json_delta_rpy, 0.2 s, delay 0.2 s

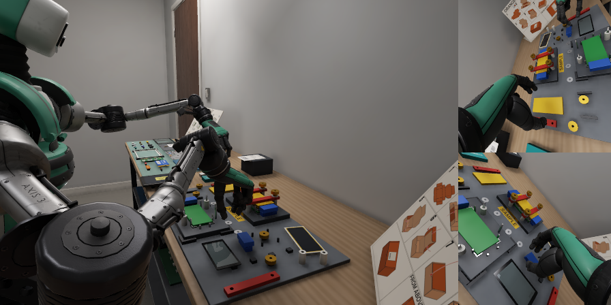R 477 -136 98, 1 3 -100, 94 35 2, 26, tips 15 26 124, 24 67 126, 6 67 125, -10 40 66, -22 40 58. L 579 228 147, 1 -1 -100, -50 87 -1, 65, tips 15 -7 124, 24 -87 125, 6 -87 125, -10 -40 66, -21 -39 60. Base. Camera 212 -714 400, 40 89 -23, 91 -41 1

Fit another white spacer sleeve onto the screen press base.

{"right": {"position": {"x": 28.6, "y": -34.2, "z": -4.0}, "rotation": {"roll": 0.1, "pitch": 0.2, "yaw": -9.7}, "grip": 0.28, "little": {"little_x": -0.4, "little_y": -1.1, "little_z": 0.7}}}
